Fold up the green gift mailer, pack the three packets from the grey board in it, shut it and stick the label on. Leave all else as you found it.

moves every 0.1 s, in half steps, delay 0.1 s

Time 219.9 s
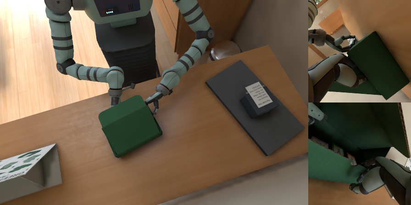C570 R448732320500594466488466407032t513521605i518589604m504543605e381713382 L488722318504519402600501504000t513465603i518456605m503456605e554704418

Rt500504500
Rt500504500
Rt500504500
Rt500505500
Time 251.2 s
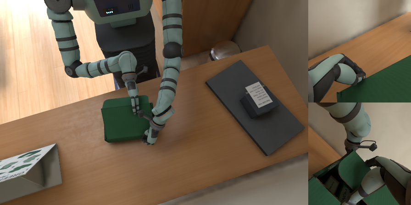C570 R471712327506585448513448416081t513485602i518590604m503589605e394708375 L478727293449585509489483598000t513459602i517455606m503461604e513690384

R501512474503500501500t500508503i500497501 Lt499503500i501505499m499499501
R501516474507500502500m500501500 Lt499503500i503505499
R502516476513500502500t500508503i501497501 Lt499503500
R502512482515500501500t500509503
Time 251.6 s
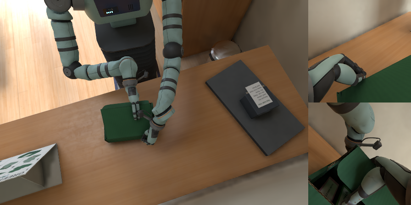C570 R472715321505587450513450414081t513486602i518589604m503588605e394706372 L478727293449585510489482598000t514461602i519454606m504460604e513690384

Rt500509503 Lt499503500
R500506494
Rt500507502 Lt499497498i499509497m500502499
Lt500487492i498516493m500506497
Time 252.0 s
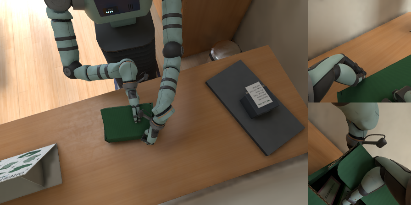C570 R472716320505589455513454412081t513489603i518589604m503590605e395705372 L478727293449585509489483598000t514460601i519454607m504460605e513690384

Ri500499500 Lt501481487i498520490m500508495
R499502498507500502500t499505501 Lt500489492i498513494m500505497
R499492503510500503500 Lt499498497i500507498m500501499
R498494501513500502500t499504501i499499500 Lt498506501i501501500m498498501
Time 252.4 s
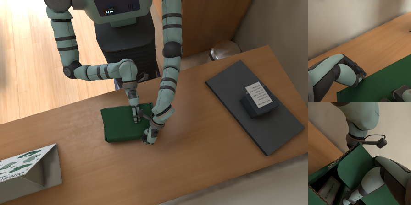C570 R472716320505589456513455412081t513492604i518589604m503590605e395705372 L478727293449585509489482598000t514458600i518456606m505462603e513690384

R499502498516500503500t499503501e508494493 Lt498507502i498498501
R501510497518500502500i499497501
R500516494518500502500t499503500i500495501 Lt497506501m500498501
R499520492518500502500i500493502
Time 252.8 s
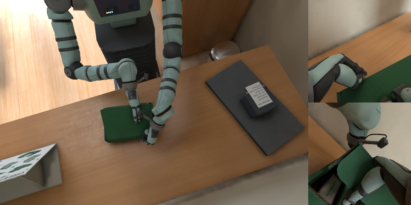C570 R472715320504593464514464408081t513490603i517591603m503592605e396705371 L478727293449585509489482598000t514460599i520455606m503461604e513690384

R500518494518500502500i500491503m500497501
R501512502518500502500i500489503m500496501 Lt499496497i499509497m501502499
R500510506520500503500i500486504 Lt500486492i497516493m501506497
R500510506518500502500i500485504m501494501 Lt501483490i498517492m501507496
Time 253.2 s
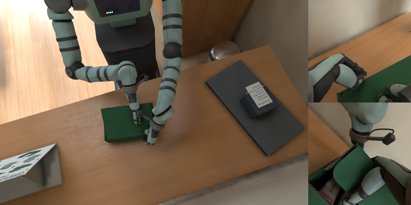C570 R472718320503596473514473405081t513492603i517592603m503593604e398705371 L478727293449585510489482598000t513461599i520456606m504460604e513690384

Rt500503501i500485504m501494501 Lt500487493i498513494m500506497
Ri500487503 Lt499494496i504508497m499502499
Lt498502499i505501500m498499500
R499504504 Lt497514502i505495501m498497501
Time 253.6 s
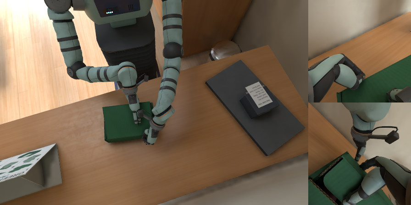C570 R472718320503598479514479403081t513490603i517586605m504588605e399705371 L478727293449585510489482598000t513460599i515456606m505462604e513690384

Rt500505500m500499500 Lm499497502
Lt497515503
Rt500505500 Lt498513504i500500501
Rt500504501m500500501 Lt498512505i500502500
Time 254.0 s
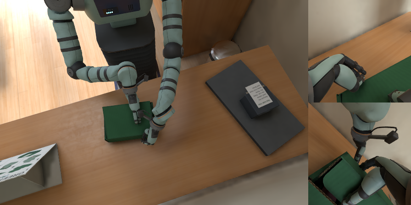C570 R472718321503598479514479403081t513491603i518585605m504588605e399705372 L478727293449585510489482598000t513464597i520452607m503459605e513690384

R501504502505500502500 Lt499513504i499504499m500501499
Rm500501500 Lt500502502i498511496m501505497
Lt501491497i497517492m501508495
Rm499501500 Lt502487495i498518491m501508495
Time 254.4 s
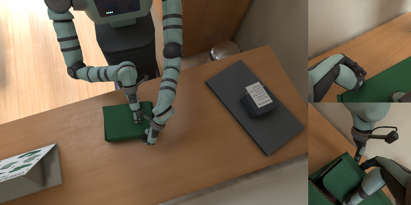C570 R472718321502598479514479403081t513490603i518585605m504588606e399705372 L479727293449585510489482598000t513464598i519456606m503460605e513690384

Li499514492
Rm500501500 Lt501491496i500512494m500505497
Lt501498499i502508497m501501499
Lt500506502i502502500m501498501
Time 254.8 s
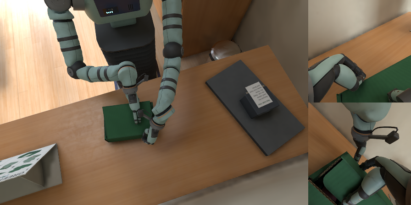C570 R472718321502598480514479403081t513491603i518585605m503589606e400705372 L478727293449585509489482598000t512462598i516459604m503463603e513690384

Rt501504501 Lt499512503i501498501m501497502
Lt499508502i499500500m500499501
Lt500498498i498508496m500503498
Lt501488494i498516492m501507496
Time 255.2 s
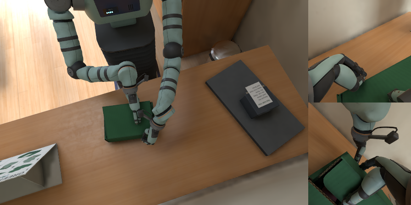C570 R472718321502598480514479403081t513491603i517585605m504590606e400705372 L479727293449585510489482598000t513464598i519457605m504461604e513690384

hold
Lt501490495i499513494
Rt501503500 Lt501497498i501508497m501501499
Lt500505501i503503500m501499501
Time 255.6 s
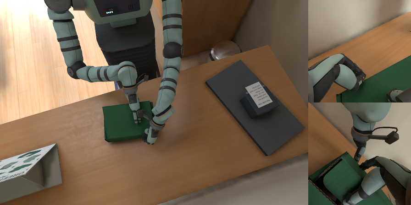C570 R472718321502598480514480403081t513491603i518585605m504590606e400705372 L478727293449585509489482598000t512463598i515459604m503464603e513690384

R499506503509500501500 Lt499513503i503497501m501496502
R498510507516500503500t500503501 Li501496501
R499514509522498503500 Lt499503500i500504498m500501499
R498514507524498502500e512494498 Lt500492497i498514494m500505497
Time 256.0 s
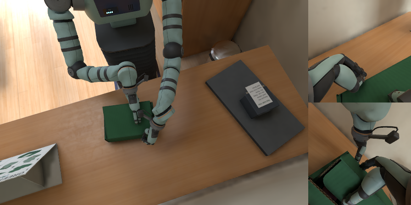C570 R472719321502599483515483403081t514492603i518586605m504590605e400705372 L479727293449585510489482598000t513464597i519457606m504461604e513690384

R499514504524500502500e509486490 Lt501487495i498517492m500507496
R499514504525500504500m500499500e506480481 Li499514493
R499510503518500504500e502482482 Lt501495498i502509496m501502498
R501508502511500502500 Lt500503501i503504499m501500500
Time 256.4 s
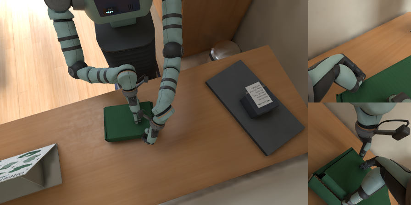C570 R472721323500600498515498401081t514490603i518584606m504592605e402703370 L478727293449585509489482598000t512463597i515459605m503463603e513690384

Rt499504500m499497500 Lt499511503i503498501m501497501
Rt499499500 Lt498512503i500496501
Rt499496500i500496500 Lt499505502i499501500m500499501
Rt500495500m500501500 Lt501492498i498510496m500504498
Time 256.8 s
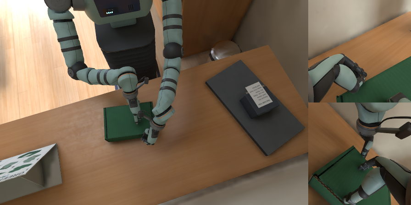C570 R472721322500600502515502401076t513494603i517578607m503589605e402702369 L479727293449585510489482598000t513467598i519458605m504461604e513690384

Lt503481493i497517492m500508496
R499502503i501500500 Li498515492
Lt502490496i498508496m500504498
R499504503504500501500 Lt500498499i500503499m499501499
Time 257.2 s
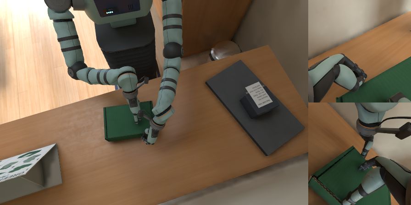C570 R472721323500600502515502401081t513489603i517577606m503590605e402702369 L478727293449585509489482598000t512465599i518462604m505462604e513691385

R501506502507500502500i500501500 Lt500506501i502498501m498498501
R501506502507500502500 Lt499509502i503496501m499497501
R501506502507500502500 Li501497501
Rm501500501 L503498501t500504501i500499500m500499500
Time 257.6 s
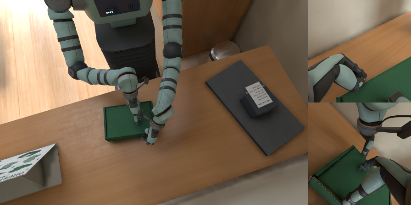C570 R472722323499600504515505401081t513489603i518578607m503590605e403702369 L478727293449585509489483598000t512467599i518460605m504461604e513690384

Ri500501500 L504498499t501492498i499508497m500504498
R499500503 L508498497t502482492i498515492m501508495
R499492503i499502500 L509498497t503481492
R500482506i500506499 L519492493t502489496i498508496m501504498
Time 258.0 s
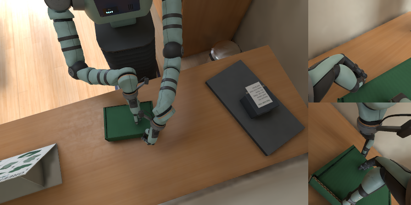C570 R472722323499600505515506401081t513489603i518578607m504590605e403701369 L479727292449585510489482598000t512466599i518463604m503462603e513689384

R500474511i500509498 L527484492t502498499i501502499m501501500
R500478511i500508498 L520486497t501506501i502497501m501498501
Lt500509502i502496502m500498501
Ri500502499
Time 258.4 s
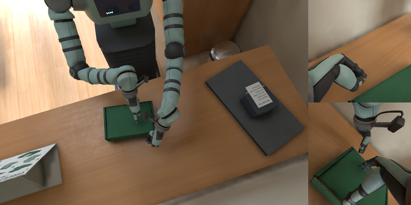C570 R472718324499600507515507401081t513489603i518587605m504590606e404701369 L484726290449585510489482598000t511466599i518461604m503461604e515687383

Lt500502501i499500500m500501500
Lt502488496i498510496m500504498
Lt504477491i497517492m501508496
Lt504478491i498515492m501507496
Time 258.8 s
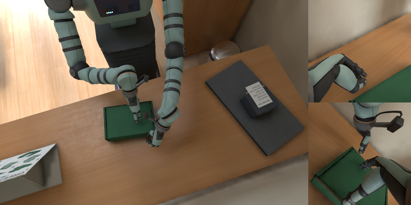C570 R472718324498600507515507401081t513489603i517588604m504590606e404701369 L484726290449585509489482598000t512470601i518461605m503461604e515687383

L499498503t502488496i498509496m501503498
Lt502497499i500503498m501501499
Lt501505502i502498501m501498501
Lt501508502i502496501m500498501
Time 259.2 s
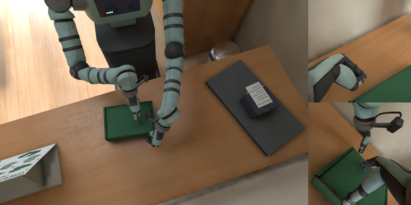C570 R472718324498600507515507401081t513489603i517589604m504590606e404701369 L484726290449585509489482598000t511465600i517462604m503462604e515687382

R501496504 Lt500507502
hold
Lt501494499i499503499m500502499
Lt503482493i499510495m501506496
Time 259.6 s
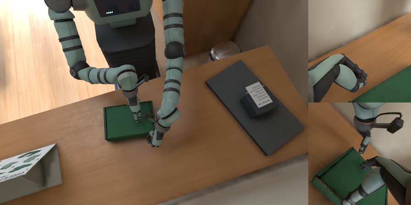C570 R472718324498600507515507401081t513489603i517589604m504590606e405701369 L484726290449585509489482598000t511472602i518461604m503460605e515687382

Lt504476489i498514492m501508495
Lt503480491i500513493
Lt503489496i502507497m500503499
Lt502498499i502501499m499500500
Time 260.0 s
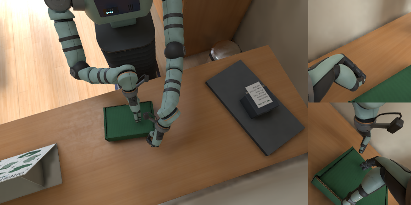C570 R472718324498600507515507401081t513489603i517589604m504590606e405701369 L484726290449585509489482598000t510466601i516463604m504462603e515687382

Lt501507501i502496501m500498501
Li501496502m500498501
Lt500505501
Lt501497499i500503499m500501499
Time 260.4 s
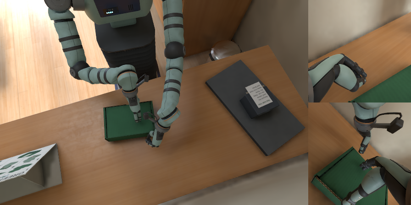C570 R472718324498600507515507401081t513489603i517589604m504590606e405701369 L484726290449585509489482598000t511470601i519459605m503460605e515687382

Lt502484495i498512495m500505497
Lt504476490i497517491m501508495
Li497513493
Lt502491496i497505497m501504498
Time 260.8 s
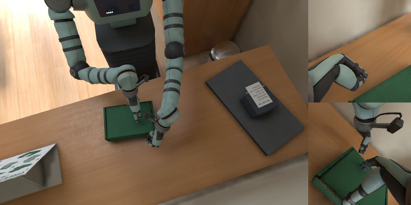C570 R472718324498600507515507401081t513489603i517589604m504590606e405701369 L484726290449585509489482598000t512464600i520464603m503462603e515687382

Lt502500500i500501500m501501500
Lt501508502i502496502m501499501
Lt500509503i500495502m501499501
hold
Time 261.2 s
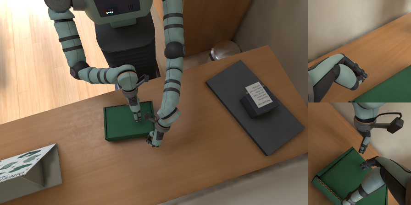C570 R472718324498600507515507401081t513489603i517589604m504590606e405701369 L484726290449585509489482598000t511464600i519462604m503461604e515687382

hold
Lt501492497i499506498m500503498
Lt503480492i498513494m500506496
Lt504476489i498515492m501508495
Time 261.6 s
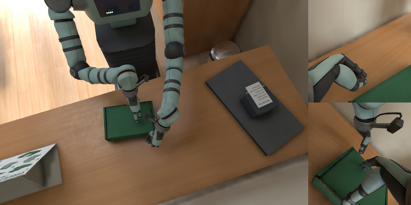C570 R472718324498600507515507401081t513489603i517589604m504590606e405701369 L484726290449585509489482598000t511470602i519461605m504460605e515687382

Lt503485494i499509495m501505497
Lt503495498i501504498m501501499
Lt502504501i503497501m501499501
Lt502507502i504496502m500499501
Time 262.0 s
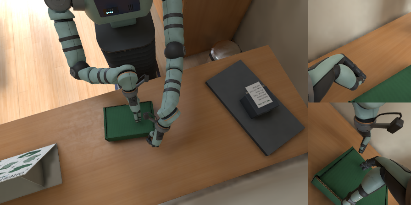C570 R472718324498600507515507401081t513489603i517589604m504590606e405701369 L484726290449585509489482598000t509465601i516462604m503460604e515687382

Lt501506501
hold
Lt501493497i499506497m500503498
Lt503481493i497514494m501506496
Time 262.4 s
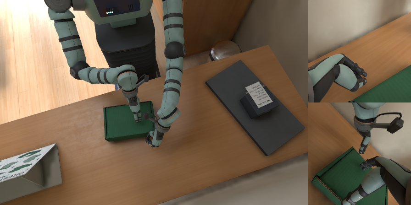C570 R472718324498600507515507401081t513489603i517589604m504590606e405701369 L484726290449585509489482598000t511471602i520458605m503459605e515687382

Lt504476490i497516492m501508495
Lt503482492i498512493m501506496
Lt502492496i501508496m500503498
Lt502500500i502501500m499501500
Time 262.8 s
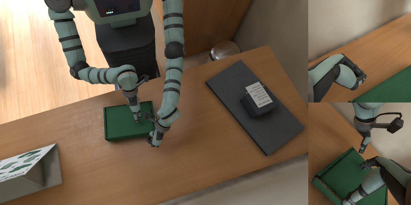C570 R472718324498600507515507401081t513489603i517589604m504590606e405701369 L484726290449585509489482598000t510464601i517463604m504461604e515687382

Lt500507502i501496502m498499501
Li499495502
hold
Lt501499500i499501500m500501500
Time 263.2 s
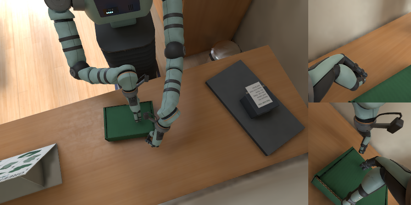C570 R472718324498600507515507401081t513489603i517589604m504590606e405701369 L484726290449585509489482598000t511468602i519460605m503459605e515687382

Lt502487495i498509496m500505497
Lt504477490i497516492m501508495
Lt504479490i497515492
Lt503486494i498510495m500505497
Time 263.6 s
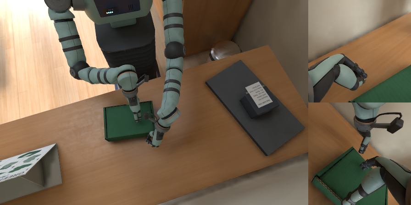C570 R472718324498600507515507401081t513489603i517589604m504590606e405701369 L484726290449585509489482598000t511465601i519463604m504461604e515687382

Lt502494498i500505498m498503499
Lt501503500i502499500m498500500
Rt500509501i500491501m500495499 L510490505496508495500t501505501i502497501m500498501
Rt500514501i500486501m500490499 L536474510484528487500t500509501i501492502m499493501
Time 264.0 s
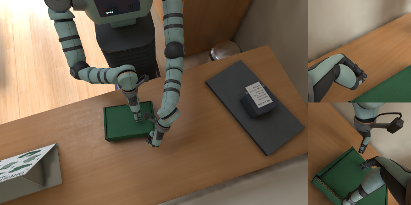C570 R472718324498600507515507401081t513489603i517589604m504590606e405701369 L484726290449585509489482598000t511464601i519462604m503460605e515687382

R498488501500498500500t500515501i500485501m500489500 L557462515476544481500t500513502i501482503m500489501
R495462498500494500500t500512500i500487500m500487500 L564458517475548477500t501513502i502478503m500482501
R490448495499484498500t500512500i500487500m500487500 L563458520475550477500i501486501m501488500
R484462491499464498500t500513500i500488500m500488500 L560460525475550477500i499491499m501492500
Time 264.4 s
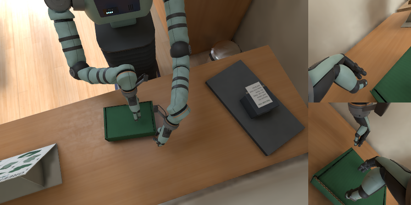C570 R471714324498600507517507402058t513504605i517573605m504578605e405700368 L495720292464593508515497599014t511476603i520450608m503450606e522688384

R478480487497450499500t500513500i500488500m500488500 L554460531472550476500t501501501
R473488484497444497500t500511500i500495500m500488500 L547460540472550476500i499497499
R473490484497444497500t500503500i500495500m500490500 L544462550475548477500
R473490484497444497500t500503500m500495500 L540464558477548477500
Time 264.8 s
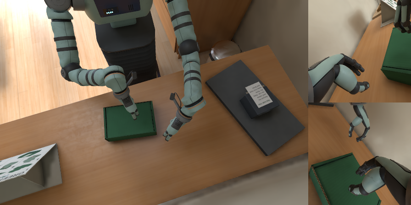C570 R467709320498600505549505413030t513519605i517559605m504563605e395697365 L508712299483599498552510585027t512481604i519442606m504442606e532690388

R475490484499442496500i500498500m499500500 L540466562477550477500
R474490482499442496500t500509498i500494499m500499499 L540466564475550477500t501499500i499501499m500500499
R474490482497444499500t500501500i500499500m500499500 L538466563475550477500
R473492484497444499500t500506498i500496499m500497499 L538468563475550477500i499501500
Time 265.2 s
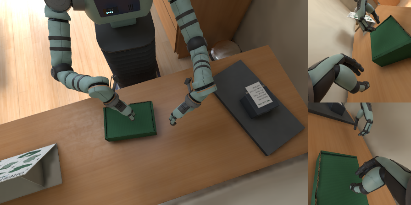C570 R462708316499600503581502442022t513522604i517556605m503559605e387694363 L517705311498598482581512558026t512480604i519441606m504442606e543694396

R473492484497444497500t500497501i500503501m500499501 L542468563477550477500
R475490484497444497500 L544474563476548475500
R474490482497442499500e513478484 L551480562479544472500
R473492484497442499500e522474484 L562490565484536463500
